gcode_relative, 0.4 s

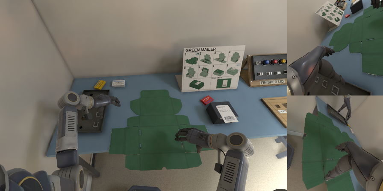R 365 -198 850, 12 9 -99, 46 88 14, 96, tips 15 -12 123, 21 104 125, 4 106 125, -13 107 122, -28 104 102. L 521 222 883, 10 -14 -98, -65 74 -17, 96, tips 15 12 123, 21 -106 124, 4 -106 125, -13 -107 122, -28 -104 102. Base. Camera 111 5 1502, 65 4 -76, 6 -100 0

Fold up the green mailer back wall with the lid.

T1 G91 G1 X-42.5 Y19.0 Z-14.0 A2.2 B-5.2 C14.5 S96.0
T2 G91 G1 X30.0 Y36.2 Z-5.7 A-2.3 B-2.9 C-14.6 S96.0
